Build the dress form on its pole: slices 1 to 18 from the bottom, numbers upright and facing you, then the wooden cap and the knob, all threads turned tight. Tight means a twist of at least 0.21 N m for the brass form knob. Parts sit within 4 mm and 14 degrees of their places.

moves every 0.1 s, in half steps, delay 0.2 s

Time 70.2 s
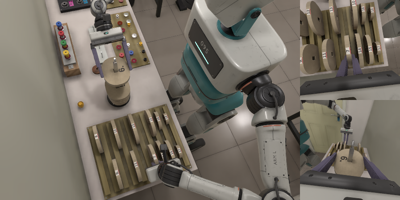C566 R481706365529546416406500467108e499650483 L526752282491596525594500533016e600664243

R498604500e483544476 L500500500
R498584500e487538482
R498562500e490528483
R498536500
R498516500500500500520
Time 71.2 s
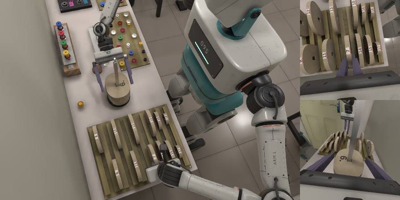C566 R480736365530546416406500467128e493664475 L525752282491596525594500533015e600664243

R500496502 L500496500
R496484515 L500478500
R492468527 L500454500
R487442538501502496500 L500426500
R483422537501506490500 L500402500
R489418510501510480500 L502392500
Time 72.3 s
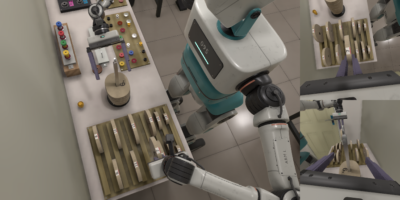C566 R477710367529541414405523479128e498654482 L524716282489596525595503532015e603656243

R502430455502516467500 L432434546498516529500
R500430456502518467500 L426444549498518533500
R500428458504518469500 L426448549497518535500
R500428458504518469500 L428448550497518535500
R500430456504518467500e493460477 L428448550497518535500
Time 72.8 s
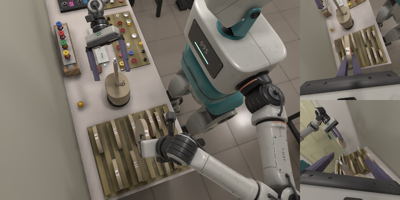C566 R478691355526536410415552495128e496647479 L508697294469592525595527518015e596650244

R500436454502516469500e492458473 L428448550497518535500
R497454452501510480500 L428446550497518535500
R496476456501506490500 L428446552496518533500
R496492472 L432448560498518533500
L440454565498516529500e458486516
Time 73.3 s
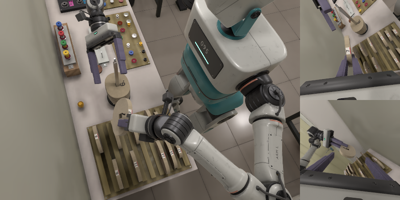C566 R478675342523533408430571508128e494637472 L488682307446579529583556501015e585647246

L466468561499510520500
L487484552499504510500
L498496531501502504500
hold
hold
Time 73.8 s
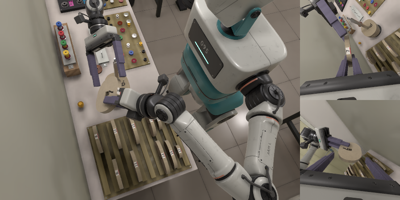C566 R477674340523532408430571508128e492636469 L478674323436569534571570492015e575644250

hold
R498500486
R496500468
R494500456
R494500454498500500500
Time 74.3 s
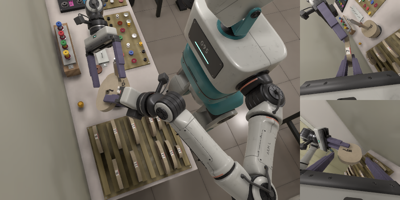C566 R477674338523532408430571508128e492636468 L478674323436569534571570492015e574644250

R496500456
R497500464
R497498478
R499500494500500500500
hold
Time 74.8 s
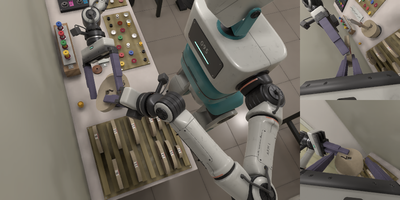C566 R476674327523532408430571507128e487636458 L478674323436569534571570492015e574644250

R498500502500500500475
hold
R500500500
hold
hold
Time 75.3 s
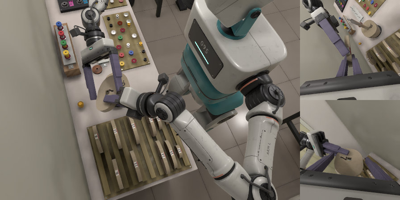C566 R476674327523532408430571507128e487636457 L478674323436569534571570492015e574644250

hold
hold
R498500500500500500495
L502498502500500500510
hold
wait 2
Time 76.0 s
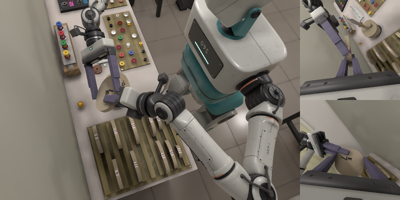C566 R476674327524531408430571507106e487636457 L478674323436569533571570492015e574644250

hold
hold
R503500504 L502498498
R505500522498498502500 L512488486
R506498542499496506500 L525480474500500498500
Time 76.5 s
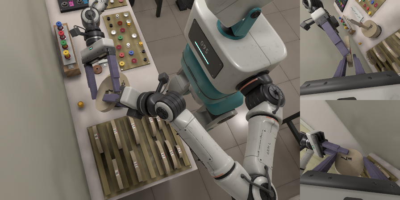C566 R476674327523532408430571507106e487636457 L478674323436569534571570492025e574644250

R507494553498492516500 L529492460503496492500
R508494557498486527500 L523514450508494483500
R507494553498482531500 L500550454511490476500
R505492550498482533500e520494532 L477582463514486470500
R505492548496482533500e520496530 L468596470514486468500
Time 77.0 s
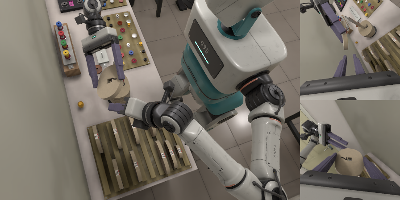C566 R477673339525533409420560500106e491637467 L483673314441573534577564497025e581645247

R507494548496482533500 L466596470514486468500
R507494548496482533500 L468594470514486470500
R505492548496482533500 L468596470514486470500
R505492548496482533500 L468594470512486470500
R505492548496482533500 L466594472512484468500
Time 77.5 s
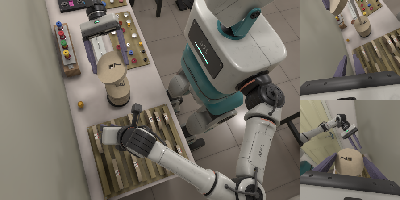C566 R479671353528539412407532484106e496637476 L475699305460583539591538515025e572653250

R505496548496482533500 L468594472512484468500
R506502546498484531500 L468594474512486472500
R504520532499488520500 L471598482511488476500
R502534516500492512500 L477598493508490483500
R499528506 L482580500503494492500
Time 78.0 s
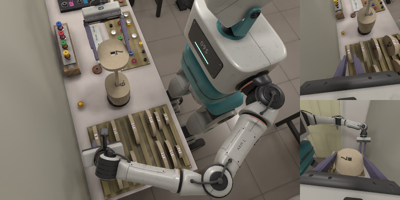C566 R480671365529545416405503469106e502641484 L466725298479586546595507530025e557663259

R500510502 L488556504
L497528505498498500500
hold
L498500498
hold
